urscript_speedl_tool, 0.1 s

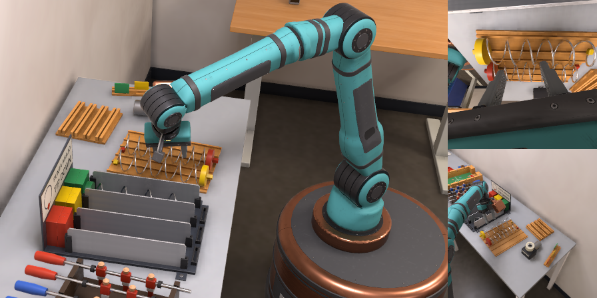R -39 1101 1517, 10 90 43, -99 12 -2, 56. Base. Camera 2013, 5 58 81, 100 -9 0

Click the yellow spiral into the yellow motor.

speedl(in_tool([0.003, 0.002, 0.023, 0.00, 0.00, 0.00]), a=5)
rq_move(124)
set_base([0.000, 0.000, 0.00])
